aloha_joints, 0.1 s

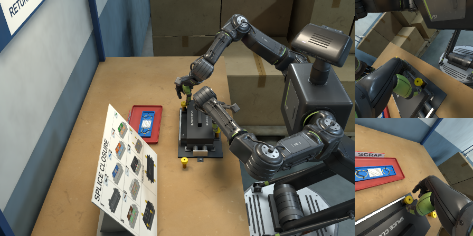R joints 124 11 -114 86 92 -96 119, 527 -88 108, 1 0 -100, 59 -81 1, 22, tips 15 21 124, 15 73 125, 6 43 74, -10 40 63, -22 40 58. L joints 106 41 -89 99 135 -78 -55, 392 84 110, -1 -1 -100, 41 91 -1, 22, tips 16 -21 124, 16 -73 125, 6 -43 74, -10 -41 65, -22 -39 59. Torso joints 242. Base. Camera 491 1135 996, 4 -78 -63, -100 -3 -2
[1.852, 0.713, -1.545, 1.723, 2.349, -1.360, -0.965, 0.23, 0.016, -0.021, 0.124, 0.016, -0.073, 0.125, 0.006, -0.043, 0.074, -0.010, -0.041, 0.065, -0.022, -0.039, 0.059, 2.170, 0.199, -1.995, 1.501, 1.605, -1.681, 2.078, 0.23, 0.015, 0.021, 0.124, 0.015, 0.073, 0.125, 0.006, 0.043, 0.074, -0.010, 0.040, 0.063, -0.022, 0.040, 0.058, 0.242, 0.000, 0.000, 0.000]

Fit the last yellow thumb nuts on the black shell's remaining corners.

[1.909, 0.752, -1.547, 1.709, 2.337, -1.342, -0.843, 0.23, 0.016, -0.021, 0.124, 0.016, -0.073, 0.125, 0.006, -0.044, 0.074, -0.010, -0.041, 0.066, -0.021, -0.039, 0.059, 2.225, 0.289, -1.956, 1.597, 1.585, -1.656, 1.956, 0.23, 0.015, 0.021, 0.124, 0.015, 0.073, 0.126, 0.006, 0.044, 0.074, -0.010, 0.040, 0.065, -0.022, 0.040, 0.058, 0.242, 0.000, 0.000, 0.000]
